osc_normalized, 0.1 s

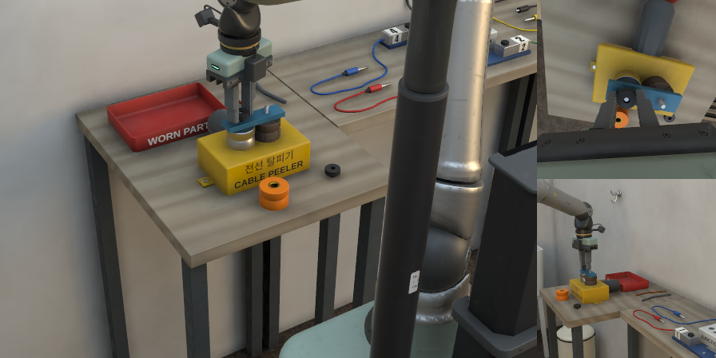R 460 74 125, 0 0 -100, 30 -95 0, 26. Camera -680 709 911, 70 -42 -58, -51 -86 1

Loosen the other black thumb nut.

[0.000, 0.000, 0.000, -0.003, -0.002, 0.008, 0.32]
